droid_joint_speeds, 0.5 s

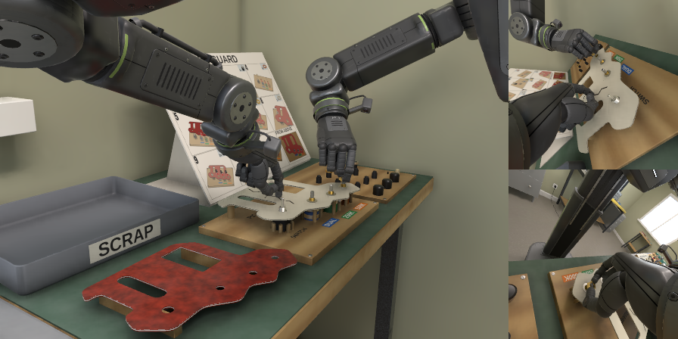R joints 82 27 -113 69 134 -78 -118, 463 -123 39, -6 4 -100, -83 55 7, 3, tips 15 28 90, 15 49 92, 5 38 52, -8 35 47, -18 35 43. L joints 73 43 -103 107 55 -31 9, 473 59 35, 14 0 -99, -38 92 -5, 0, tips 27 -66 80, 24 -92 102, 5 -33 54, -8 -32 50, -19 -32 46. Torso joints 792. Base. Camera -68 461 273, 78 -57 -26, -59 -81 1

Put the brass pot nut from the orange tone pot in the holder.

[0.06, 0.01, -0.03, 0.04, 0.03, 0.00, 0.02, 1.00, 0.000, -0.003, 0.001, 0.000, 0.000, 0.000, 0.000, 0.000, 0.000, 0.001, 0.003, -0.003, 0.000, 0.000, 0.000, 0.00, 0.00, 0.00, 0.00, 0.00, 0.00, 0.00, 1.00, 0.000, 0.000, 0.000, 0.000, 0.000, 0.000, 0.000, 0.000, 0.000, 0.000, 0.000, 0.000, 0.000, 0.000, 0.000, 0.000, 0.000, 0.000, 0.000]
